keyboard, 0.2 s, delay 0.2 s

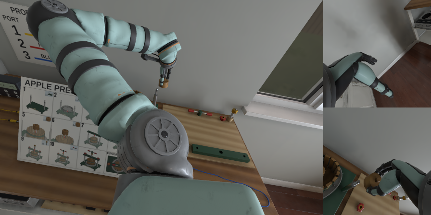R 59 298 571, 1 100 0, 32 -1 95, 37, tips 13 13 104, 18 63 105, 4 63 105. L -351 272 -453, 0 100 0, 100 0 -9, 81, tips 13 10 103, 18 -89 104, 3 -89 105. Base. Head -85 38. Camera 1344, 10 62 78, 99 -17 0

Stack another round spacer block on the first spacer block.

R> a48 f4 w2 q5 x14
